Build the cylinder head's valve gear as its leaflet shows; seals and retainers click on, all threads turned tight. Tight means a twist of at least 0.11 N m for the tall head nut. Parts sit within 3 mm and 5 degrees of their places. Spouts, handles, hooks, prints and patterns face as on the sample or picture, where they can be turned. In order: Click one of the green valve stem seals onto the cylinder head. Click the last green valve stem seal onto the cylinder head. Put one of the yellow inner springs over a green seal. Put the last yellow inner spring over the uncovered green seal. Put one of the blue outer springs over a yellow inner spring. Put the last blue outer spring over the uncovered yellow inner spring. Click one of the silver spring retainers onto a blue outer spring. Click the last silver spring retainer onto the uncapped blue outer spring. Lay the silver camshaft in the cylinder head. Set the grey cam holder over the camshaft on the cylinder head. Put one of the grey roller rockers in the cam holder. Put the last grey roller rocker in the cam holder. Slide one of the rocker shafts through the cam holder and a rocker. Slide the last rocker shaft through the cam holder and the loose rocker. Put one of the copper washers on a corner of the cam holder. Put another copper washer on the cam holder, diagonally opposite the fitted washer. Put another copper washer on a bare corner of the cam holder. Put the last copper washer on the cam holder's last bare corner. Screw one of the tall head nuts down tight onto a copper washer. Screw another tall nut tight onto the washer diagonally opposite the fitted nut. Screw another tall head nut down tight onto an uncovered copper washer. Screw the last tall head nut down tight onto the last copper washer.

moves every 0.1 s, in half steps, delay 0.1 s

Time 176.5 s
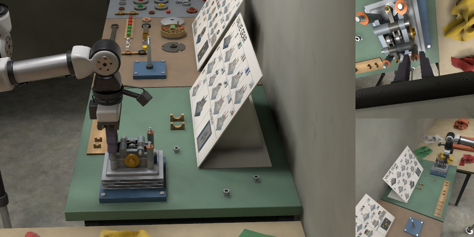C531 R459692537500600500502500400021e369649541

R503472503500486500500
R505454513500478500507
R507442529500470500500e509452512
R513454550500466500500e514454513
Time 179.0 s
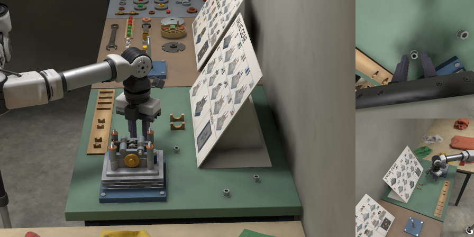C531 R471719583500600500589500455028e390660543

R500508500500498500500
hold
hold
hold
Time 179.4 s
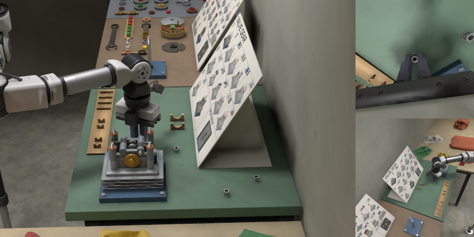C531 R471722583500600500590500457014e390662543

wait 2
R502478493500486500500
R504454483500470500500
R506430467500454500500
R509420454500444500500
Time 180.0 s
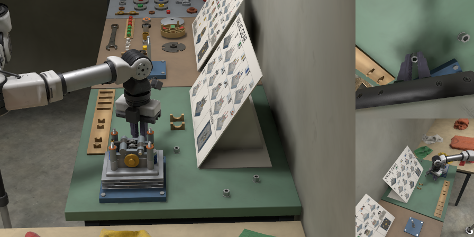C531 R471717582500600500594500466013e390660543

R513414445500438500500
R514416441500436500500
R515418436500434500500
R516422432498434500500e502462508
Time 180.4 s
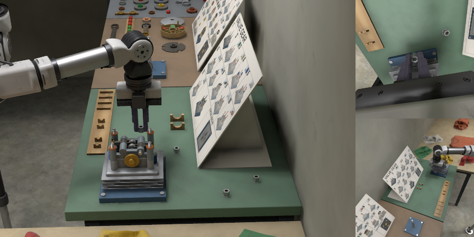C531 R473702573501600500600499502013e388653543

R515426430498436500500e503452512
R516428426498436500500e509460512
R517434421500436500500e519476512
R518448417500436500500
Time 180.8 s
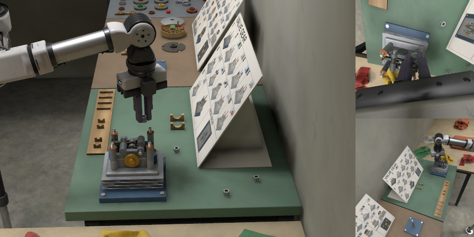C531 R477684557501600500585499552013e389645545

R518486417498436500500
R516522426498438500500
R509548452498448500500
R503550481500460500500
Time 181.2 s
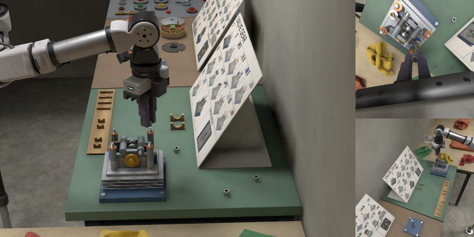C531 R480680540500600501554499584013e393645547

R501532496500478500500
R500512500
hold
hold
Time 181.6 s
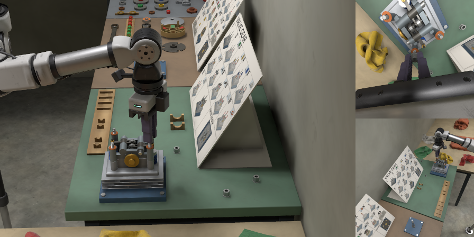C531 R481686537500600501537499593013e393649546

hold
R500502500
R500506500
R500508500
R500508500
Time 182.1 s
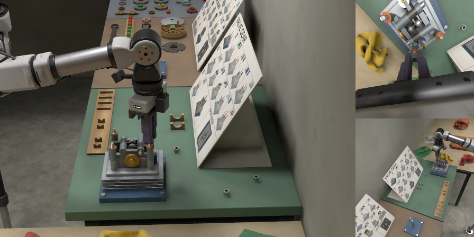C531 R480687538500600501537499593013e393650546

R500510500
R500510500
R500510500
R500508500
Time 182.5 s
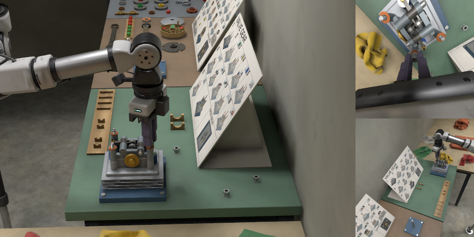C531 R480689538500600501537499593013e393651545

hold
R500502500
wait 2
R500502500500546498500
R500502500500592498500
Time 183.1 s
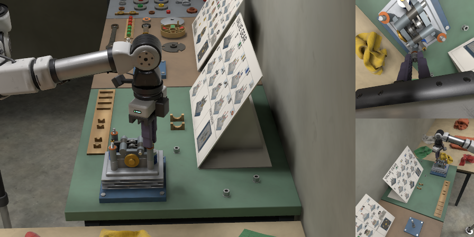C531 R480690538500600500540499592013e393651545

R500502500500614500500
R500502500500616500500
R500502500500616500500
R500502500500616500500
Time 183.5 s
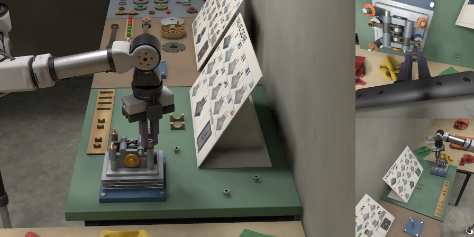C531 R480690538501600500590499544013e392649545

R500502500500618500500
R500502500500618500500
R500502500500616500500
R500502500500616500500
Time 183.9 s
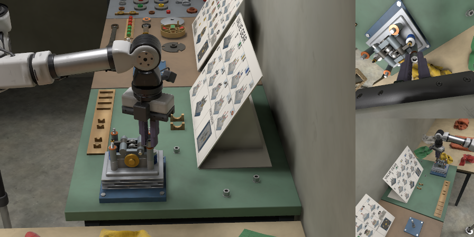C531 R480690538500600500588500453013e392647546

R500502500500616500500
R500502500500616500500
R500502500500616500500
R500502500500618500500
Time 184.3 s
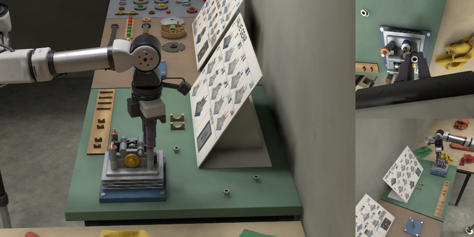C531 R480690538500600501525500403013e391644546

R500502500500618500500
R500502500500616500500
R500502498500616500500
R500502498498616500500
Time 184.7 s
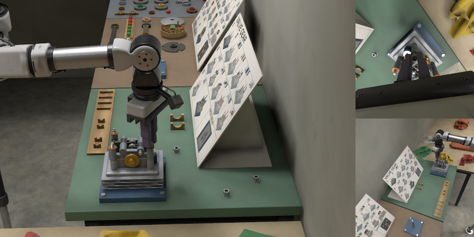C531 R480690538500600501453501412013e391641547

R500502498498616500500
R500502498500616500500
R500502498500618500500
R500502498498618500500e499488504
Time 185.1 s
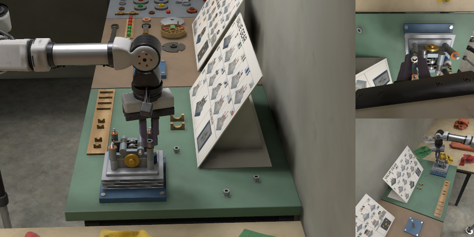C531 R481690538501600501403501475013e391637549

R500502498498616500500e500504498
R498502499500608500510
R498502499500570500507
R498502499498528500500
